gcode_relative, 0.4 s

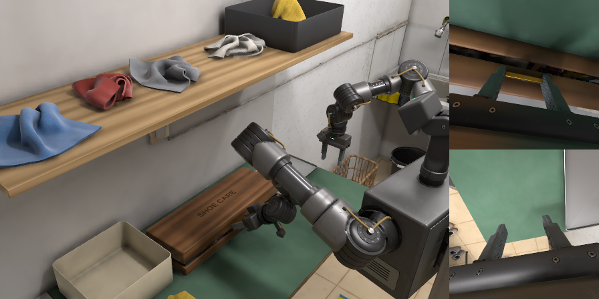R 519 -216 162, 1 0 -100, 98 19 1, 60. L 531 238 74, 74 14 -65, -19 98 0, 60. Base. Camera -331 991 1060, 67 -53 -52, -62 -79 0

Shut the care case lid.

T2 G91 G1 X-1.2 Y-0.8 Z-7.3 A0.1 B-0.1 C0.0 S53.9
